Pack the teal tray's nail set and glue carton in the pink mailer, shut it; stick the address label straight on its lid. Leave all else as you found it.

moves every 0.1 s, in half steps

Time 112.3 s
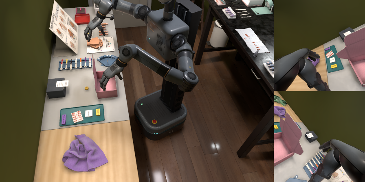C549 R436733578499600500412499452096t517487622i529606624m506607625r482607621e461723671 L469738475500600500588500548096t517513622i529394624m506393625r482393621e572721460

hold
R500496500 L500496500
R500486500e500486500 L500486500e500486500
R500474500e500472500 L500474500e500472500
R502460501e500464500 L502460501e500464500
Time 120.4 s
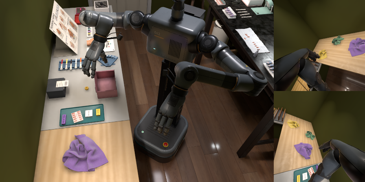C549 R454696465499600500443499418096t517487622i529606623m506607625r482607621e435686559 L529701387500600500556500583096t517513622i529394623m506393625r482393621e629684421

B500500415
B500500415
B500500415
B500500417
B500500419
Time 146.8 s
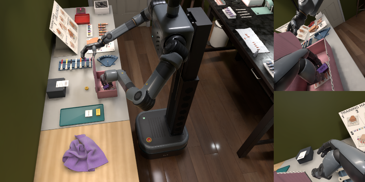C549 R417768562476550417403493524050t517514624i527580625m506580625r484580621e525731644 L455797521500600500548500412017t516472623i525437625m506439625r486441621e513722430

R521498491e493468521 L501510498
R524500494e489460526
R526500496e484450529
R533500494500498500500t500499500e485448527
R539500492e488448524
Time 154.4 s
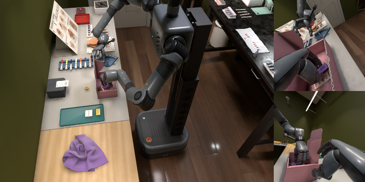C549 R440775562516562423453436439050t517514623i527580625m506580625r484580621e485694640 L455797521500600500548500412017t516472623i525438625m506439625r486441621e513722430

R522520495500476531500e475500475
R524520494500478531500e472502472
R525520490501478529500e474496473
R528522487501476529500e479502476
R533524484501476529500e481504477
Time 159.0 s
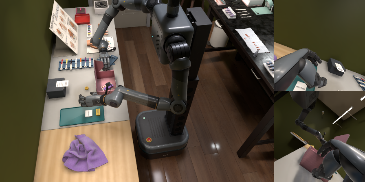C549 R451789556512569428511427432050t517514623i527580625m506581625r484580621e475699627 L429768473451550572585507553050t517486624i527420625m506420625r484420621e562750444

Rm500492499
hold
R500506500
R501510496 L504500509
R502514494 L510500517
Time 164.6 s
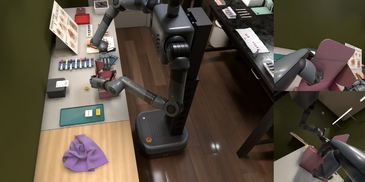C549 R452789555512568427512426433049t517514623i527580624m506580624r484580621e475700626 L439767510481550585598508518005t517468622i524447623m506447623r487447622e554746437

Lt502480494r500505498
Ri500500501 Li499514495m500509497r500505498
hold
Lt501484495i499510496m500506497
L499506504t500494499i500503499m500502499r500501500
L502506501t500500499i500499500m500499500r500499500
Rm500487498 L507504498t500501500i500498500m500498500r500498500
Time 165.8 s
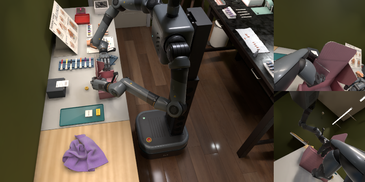C549 R452789555512568427512426433050t517514623i527580625m506581625r484580621e475700626 L442767506481550585598508518019t516476623i525441624m506441625r487443622e558743433

L510502463t501520499i502481500m500485499r497473498
L508502461t500517499i501491500m500490500r499488499
Ri500500501 L506502460t500504500i500498501m500497501r500497500
L504504460t499496501r500503501
L504502460t500492501
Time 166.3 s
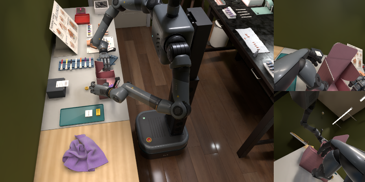C549 R452789555512568427512426433050t517514623i527580625m506581625r484580621e475700626 L445767495481550585598508518058t517495623i527420625m506420624r484419621e560735424

L505502464t500493501
L503502480t500494500
L500502494
hold
Rm500485497
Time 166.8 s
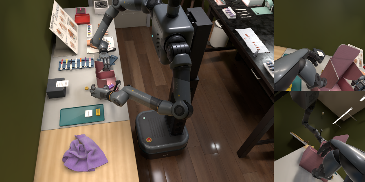C549 R452789555512568427512426433050t517514623i527580625m506581625r484580621e475700626 L446767490480550585598508518050t517487623i527420625m506420624r484420621e560729420

Ri500501499 L496500499498500499500t500498500i500503500m500503500r500503500
L486486498494504500500t500495500i500505500m500505500r500505500
L471470499487506501500r500505500
L457454499481508503500t500496500i500505500m500505500r500505500
L447440499474512506500t500496500i500505500m500505500r500505500
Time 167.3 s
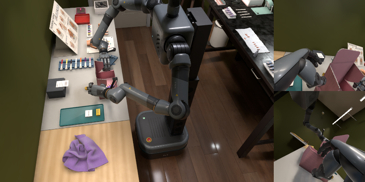C549 R452789555512568427512426433050t517514623i527581624m506580625r484580621e475700626 L441761489483557581599511513041t517482623i526425625m506425624r485425621e554727418

Ri500499501 L441432497470514505500i499505500m500505500r500505500e424446474
L441432497470512505500t500496500i499505500m500505500r500505500e423444480
L448436503472512505500t500496500i499506500m500505500r500505500
L454438509471512507500i499506500m500505500r500505500
L469444517471512507500t500496500i499506500m500505500r500505500
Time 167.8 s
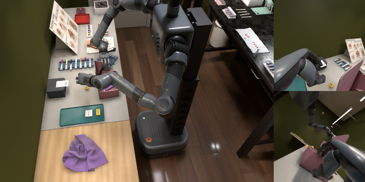C549 R452789555512568427512426433050t517514623i527580625m506580625r484580621e475700626 L429745489488574566599517499028t517477623i525433625m506432624r486432621e535714413

L484452529469512507500t500496500i499506500m500505500r500506500
L500460541469512507500t500496500i499506500m500505500r500506500
Ri500500499 L511466552472512505500t500496500i499506500m500505500r501506500
L527474565472512505500t500496500i499506500m500505500r501506500
L537480572472512505500t500496500i499506499m500505500r501506500
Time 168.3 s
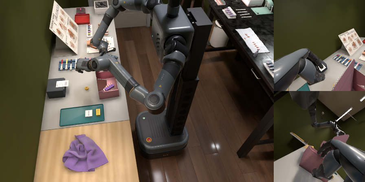C549 R452789555512568427512426433050t517514623i527580625m506580625r484580621e475700626 L428734499490589545597519483015t517472623i524442625m506440624r486441621e524709416

L541484573472512505500t500495500i499506499m500505500r501506500
L540488568474512506500t500495500m500505500r500505500
Ri500500501 L530498551481510503500t500495500m500505500
L518508534489506501500t500495500i500501500
L506508516t500495500
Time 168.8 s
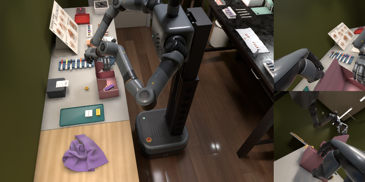C549 R452789555512568427512426433050t517514623i527580625m506580625r484580621e475700626 L438732515489596525593518469001t517465624i524448624m506448625r487448621e514710421

Lt500495500
L496502499500500500500t500495500
Lt500497499i500501500m500501500
L498502499t501489496i499507498m500503499
L498504499t502480492i499513495m500506497
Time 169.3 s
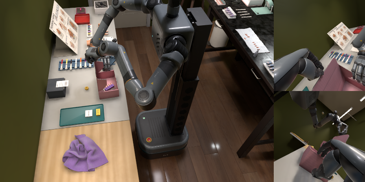C549 R452789555512568427512426433050t517514623i527580625m506580625r484580621e475700626 L439732516489596524593518469000t517460624i524448625m506449625r487448621e514710422

Ri500500499 L500514500t503479491i499514494m500506497
L503526503t502488495i499508496m500503498
L513524505t501497499i500503499m500501500
L523518506t501500499i500501499m500499500
L528524505
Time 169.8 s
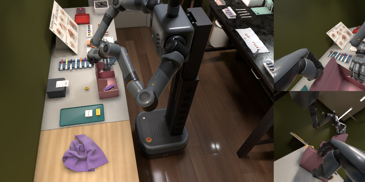C549 R452789555512568427512426433050t517514623i527580624m506580625r484580621e475700626 L441736517489596524593519469000t516459623i524448625m506451623r487448621e516713421

Ri500500501m500486497 L525534507t500499499e516512496
L523540506m500499501
L526548505499500498500t501489496i499506498m500503499
Rm500486497 L524556504498500501500t503478491i499511495m500506497
L521552506496500507500t504475489i499514494m500507497
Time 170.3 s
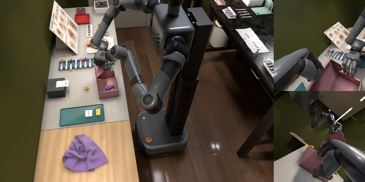C549 R452789555512568427512426433050t517514623i527580625m506580624r484580621e475700626 L450743519487596525593520468000t516459622i524450624m506451624r487448621e522717421

L520542503496498515500t503478491i499513495r500504500
L518540503493498525500t504476490i499513494
Ri500499499 L512542501492498531500t504475489i499514494m500507497
L508544500491500533500
L504540499495500528500
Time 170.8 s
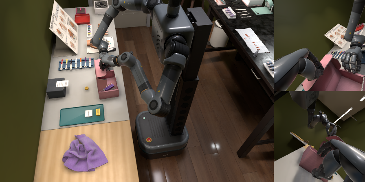C549 R452789555512568427512426433050t517514623i527580624m506580624r484580621e475700626 L454752520464592519585540467000t516460623i524451624m506451623r487452621e533728423

L502530499497500518500
L496510499499500502500m500507497
L492496498502500486500t504479490i499513494m500506497
Ri500500501m500486498 L488482497505500474500t504479491i499512494m500505497r500497499
L486472496506500469500t504478490e454458488
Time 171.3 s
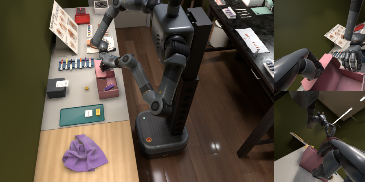C549 R452789555512568427512426433050t517514623i527580624m506580624r484580621e475700626 L455754520463591518585541466000t516457622i524450624m506451624r487452621e533728423

L484468498507500467500i499513493r500497500e449452489
L482466497506500469500t504477489i499514493m500506497e453454492
L476458496504500476500i499515493e456456493
L470450494502500484500
L467456493
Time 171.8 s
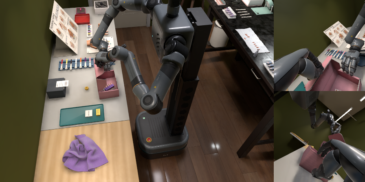C549 R452789555512568427512426433050t517514623i527580625m506581625r484580621e475700626 L450742519488596524593519469000t515456622i524449624m506450624r487449621e521716421

L467468493
Ri500499499 L479484494
L492494498t504484493i499511495m500504497
Lt502492497i500506498m500502499
Lt501501500i500501500m500499501
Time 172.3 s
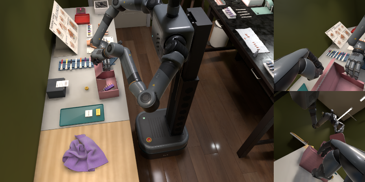C549 R452789555512568427512426433050t517514623i527580624m506581625r484580621e475700626 L446737518489596524593518469000t516457622i524449625m506450624r487449621e518713421

L496502501t500502500i500500499m500498501r500499500
L487502501501502498500t500509501i501492501m500491502r499491501
Rm500485497 L479500503501502496500t500523501i502474503m500476502r498480501
L470498503502504494500t500531500i503472501m500468500r497470500
L462498504502504492500t500526500i502474499r498478499
